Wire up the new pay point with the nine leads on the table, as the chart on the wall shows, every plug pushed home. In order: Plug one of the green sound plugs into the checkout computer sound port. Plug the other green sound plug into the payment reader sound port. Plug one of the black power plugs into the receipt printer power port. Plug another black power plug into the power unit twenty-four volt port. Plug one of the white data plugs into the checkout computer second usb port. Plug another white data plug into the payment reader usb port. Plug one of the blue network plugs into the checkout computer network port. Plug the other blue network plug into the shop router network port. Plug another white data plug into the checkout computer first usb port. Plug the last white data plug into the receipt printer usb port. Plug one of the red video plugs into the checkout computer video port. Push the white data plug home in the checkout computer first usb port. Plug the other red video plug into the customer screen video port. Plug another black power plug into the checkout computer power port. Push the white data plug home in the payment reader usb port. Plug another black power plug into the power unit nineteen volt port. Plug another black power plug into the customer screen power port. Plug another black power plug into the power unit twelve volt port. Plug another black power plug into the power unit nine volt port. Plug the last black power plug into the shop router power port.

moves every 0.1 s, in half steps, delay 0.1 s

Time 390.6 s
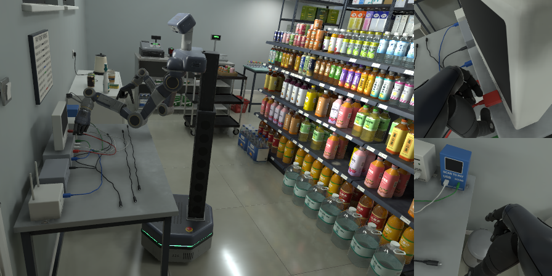C521 R370644755502594466400500494072t515488623i515606624m506544574r490540566l479540559e444648748 L337658623466593491469498595009t517471607i518436608m506457575r490460566l479461560e419634640

Lt500497500i500505500
Li500505500
L501500498t500501499i500501499
Lt501495497i501505497m500500498r500500499l500500499
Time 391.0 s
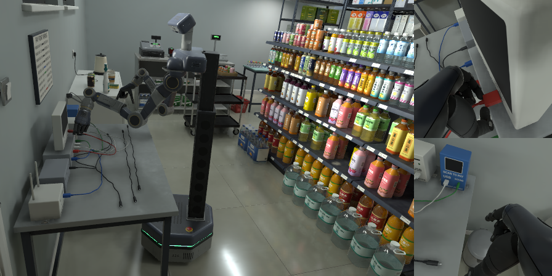C521 R370644755502594466400500494072t515488623i515606624m506544574r490540566l479540559e444648748 L337658623466593491469498595005t517470607i518441609m506457575r490460566l479461560e419634640

Lt502490495i502510494m500500497r500500497l501500497
Lt502486493i503513492m500500497
Lt502487494m500500497r500500497l501499497
Lt502487494i502512494m500500497r500500497l501499497
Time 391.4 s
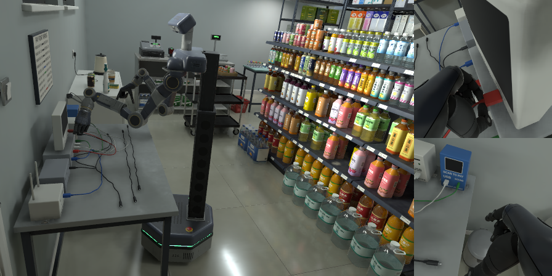C521 R370644755502594466400500494072t515488623i515606624m506544574r490540566l479540559e444648748 L337658623466593491469498595000t517463603i520447604m506457571r490460563l479461557e419634640

L498498499t503486493i503513493m500500497r500500497
Lt503485493i503514493m500500497r500500497l500500498
Lt503485492i503515491m500500497r500500497l500500498
Lt503485493i503515491m500500497l500500498
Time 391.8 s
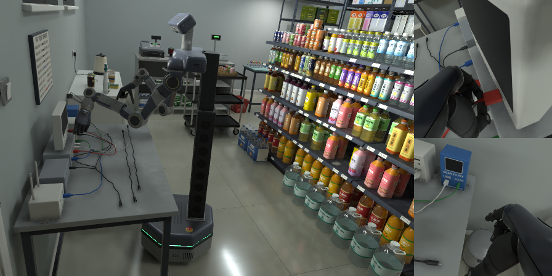C521 R370644755502594466400500494072t515488623i515606624m506544574r490540566l479540559e444648748 L337658623466593491469498595000t517460603i519449605m507456567r490460559l479460554e419634640

Lt503485492m500500497r500499497l500499498
hold
Lt503485492i503516490m500499498
L498496499t503481488i504519486r499499499l500499499
L499496502t504480487i505520485m500499498
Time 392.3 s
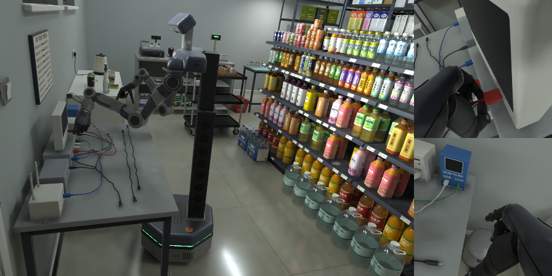C521 R370644755502594466400500494072t515488623i515606624m506544574r490540566l479540559e444648748 L337658623466593491469498595000t517460603i520449606m507456564r490459557l479459551e419634640

L496496502t504479487r499499499
L493496500r500499499
L491496499t504478485i505520483
L490494497t505478484i506521482
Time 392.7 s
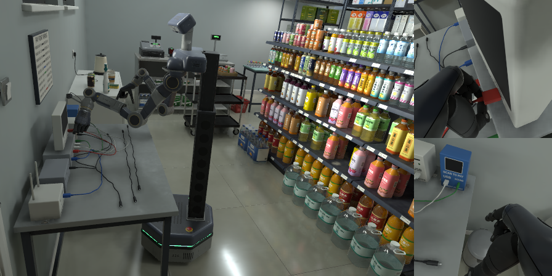C521 R370644755502594466400500494072t515488623i515606624m506544574r490540566l479540559e444648748 L336658624466594491469498595000t517458605i520451607m507455562r490458556l478458551e419633641

L488494496r500499500
L488496496t505477483i505522481
L486496495i506522480m500500501
L487494493
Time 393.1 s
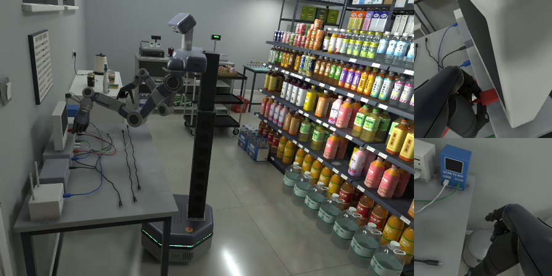C521 R370644755502594466400500494072t515488623i515606624m506544574r490540566l479540559e444648748 L335658624466594490469499595000t516458605i520451608m507455561r490457556l478458551e417632641

L489494495
hold
L494494495500500503500
Li506522479
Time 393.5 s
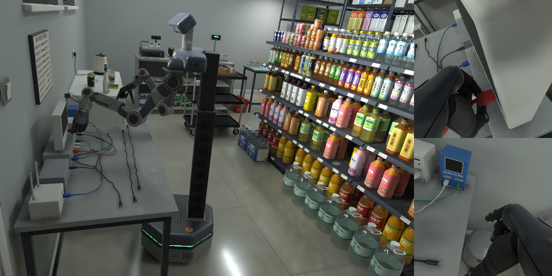C521 R370644755502594466400500494072t515488623i515606624m506544574r490540566l479540559e444648749 L334658624465593490469498595000t515458606i519451608m507455561r490457556l478458551e417632641

hold
L497494498
L502496497e496498492
L507496497
L508496499
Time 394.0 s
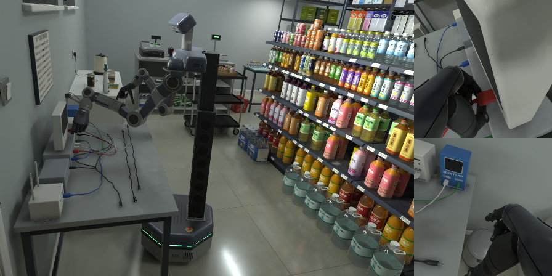C521 R370644755502594466400500494072t515488623i515606624m506544574r490540566l479540559e444648748 L334658624465593490469498595000t515458606i519451608m507455561r490457556l478458551e418633640

hold
Lt506480486i505520483
L506494499t505484489i504516487m500499499r500499498l500499499
Lt504486491i503514489
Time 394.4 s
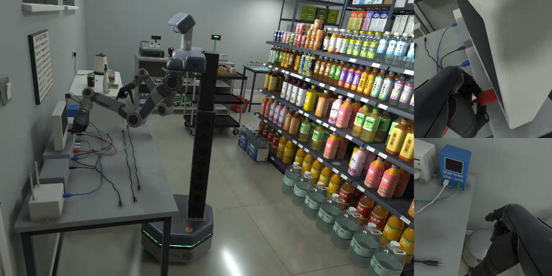C521 R370644755502594466400500494072t515488623i515606624m506544574r490540566l479540559e444648748 L335658623465593490469498595000t516458606i519451608m507455562r490457556l478458551e418633640

Lt505483489i504516486m500500501r500500499
Lt505481487i504518484r500500501l500500501
L501496498t506478484i505520481l500501501
L495496496t507476482i506522479
L492494497t506479484i505519482m500501502r500501501l501501501
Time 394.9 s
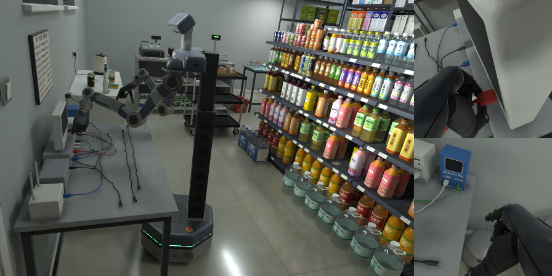C521 R370644755502594466400500494072t515488623i515606624m506544574r490540566l479540559e444648748 L335658623465593490469498595000t515458606i520451608m507455561r490456556l478458551e418632640

Lt504492494i502505492m500501505r500502503l500500503
Lt502509500i498487499m500502510r500501505l501502504
Lt502516501i498481500m499500508r500502506l501502505
Lt502517502m499500508r500501504
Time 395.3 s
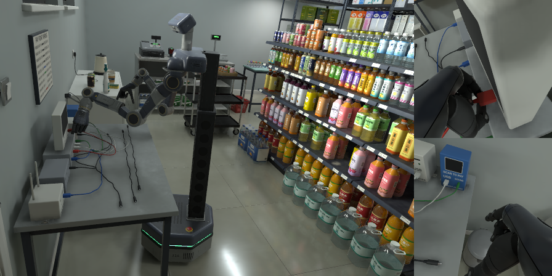C521 R370644755502594466400500494072t515488623i515606624m506544574r490540566l479540559e444648749 L334658623466593490469499595000t515461605i519445607m507457565r490458560l478460554e417632640

Lt502514500i499489500m500500507
Lt500505500i499496500m500500508r500500502l500500502
Lt500501500i500499500m500499506
L507492500t500497500i500501500m500499505r500500502l500500502
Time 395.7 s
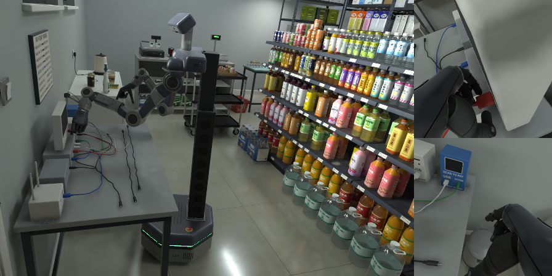C521 R370644755502594466400500494072t515488623i515606624m506544574r490540566l479540559e444648748 L333658623465593490469498595018t517477607i517430608m506457575r490459563l479461557e417632640

L512480501m500499503r500500502l500500502
L515470503m500500499
L521466505r500501501
L518472506
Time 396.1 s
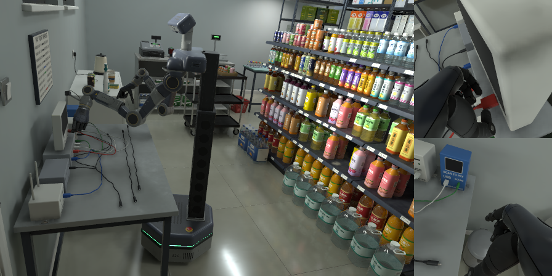C521 R370644755502594466400500494072t515488623i515606624m506544574r490540566l479540559e444648748 L336653624465593491469498595016t517475607i517431608m506456577r490459565l478461559e417632640

L510486503m500501498
L504496501
hold
hold
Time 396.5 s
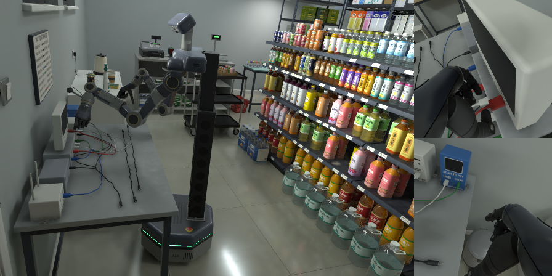C521 R370644755502594466400500494072t515488623i515606624m506544574r490540566l479540559e444648748 L337650624465593491469498595015t517474607i517431608m506457575r490460566l478461560e418632640

L522488511500504500500t500498499i500502499
L541478525500508500500t501490496i502510496m500500498r500500498l501500498
L548482542500518500500t500496499i500503499m500500499r499500500l501500500
L545488554500528500500t501489496i502510496m500500498r500500498l500500498
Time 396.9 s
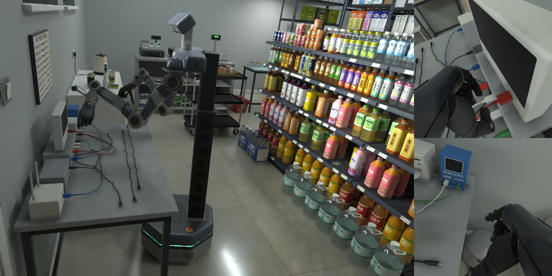C521 R370644755502594466400500494072t515488623i515606624m506544574r490540566l479540559e444648748 L344647630464593493476498597005t518468604i518437605m506457573r490460565l479461559e422636640

L541494559500532500500t500502501i500501501m500499501r500500501l500500501
L539496562498534499500t499505502i499497502r500500501
L535496565498536499500t499507503
L531498567500536500500i499496502m500500501
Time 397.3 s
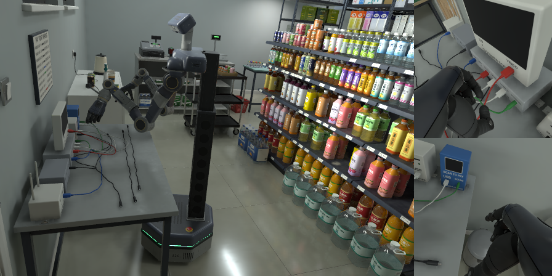C521 R370644755502594466400500494072t515488623i515606624m506544574r490540566l479540559e444648748 L352646644464593502502499600009t517471606i518436607m506456574r490460566l479461559e430641641

L527500569500536500500
L526500570500536500500
L524504566500536500500
L522512562500536500500
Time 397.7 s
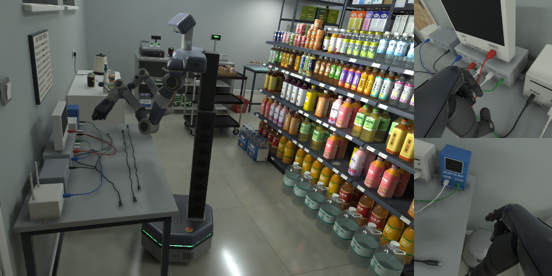C521 R370644755502594466400500494072t515488623i515606624m506544574r490540566l479540559e444648748 L358647659466593511529499596011t517472606i517435608m506456574r490460566l479461559e436644643

L520528554500536500500
L520546544500536500500
L519558536500536500500
L515562533500536500500
